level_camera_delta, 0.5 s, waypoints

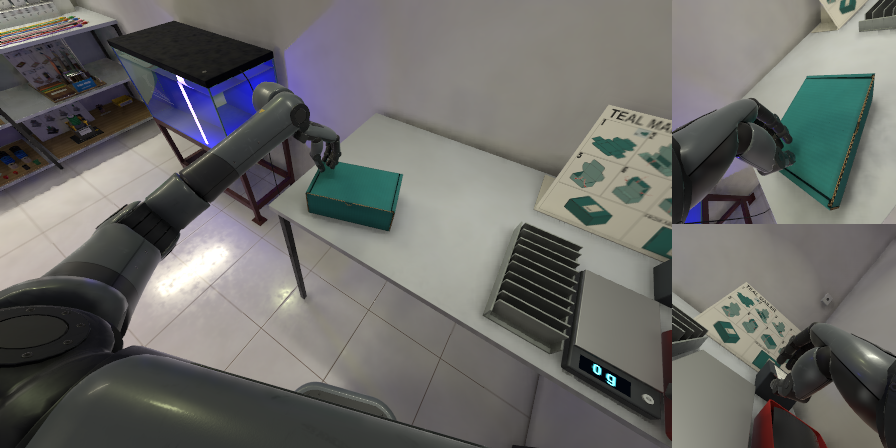R 658 480 138, 44 71 56, 38 -71 60, 24, tips 17 27 124, 25 67 125, 6 68 124, -15 69 121. L -26 467 563, 5 100 -8, -80 -1 -60, 12, tips 17 -33 124, 25 -61 125, 6 -61 125, -14 -61 121. Base. Camera 1380, 0 79 61, 100 0 0

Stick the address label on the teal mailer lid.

R604516510495503511499t499500500i500500499m500500500r500500500 L500500500500500500501t500500500i500500500m500500500r500500500 B500500500
